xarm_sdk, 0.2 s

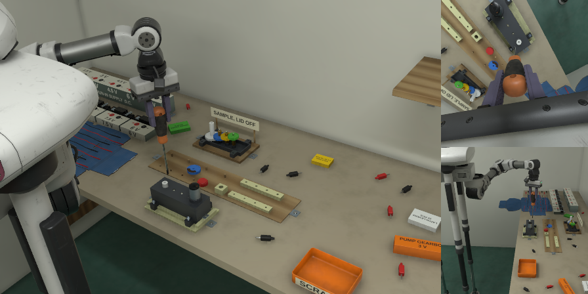R 643 29 265, 0 -1 -100, -86 51 0, 31. Camera -229 -677 892, 72 44 -55, 49 -87 -6
arm.set_servo_cartesian([643.4, 28.7, 265.2, -179.8, -0.3, -120.3])
arm.set_gripper_position(243)

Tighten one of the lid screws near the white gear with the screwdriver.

arm.set_servo_cartesian([630.2, 30.8, 263.1, -180.1, -0.6, -121.5])
arm.set_gripper_position(173)
